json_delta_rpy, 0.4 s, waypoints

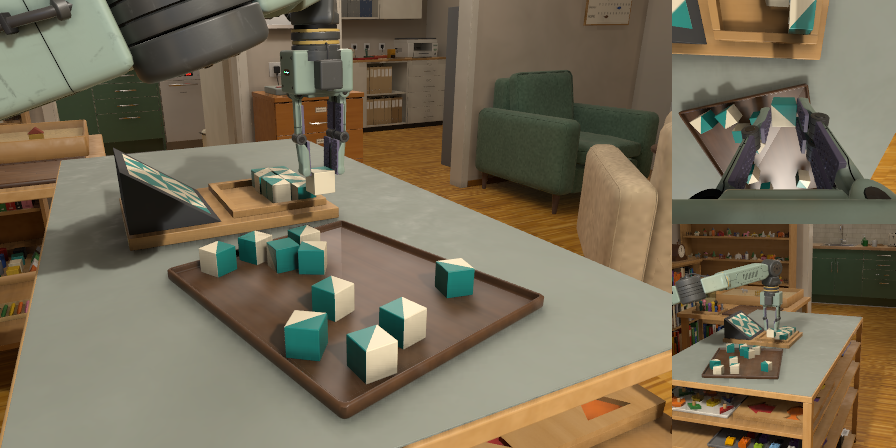R 748 132 115, 0 0 -100, 100 3 0, 31. Base. Camera 472 -538 272, 38 86 -33, 91 -41 -2

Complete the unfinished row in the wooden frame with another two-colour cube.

{"arm": {"position": {"x": -14.8, "y": 85.3, "z": -1.0}, "rotation": {"roll": 0.3, "pitch": 0.0, "yaw": -1.5}, "grip": 0.23}, "base": {"forward": -0.1, "left": -0.1, "turn_left": 0.0}}
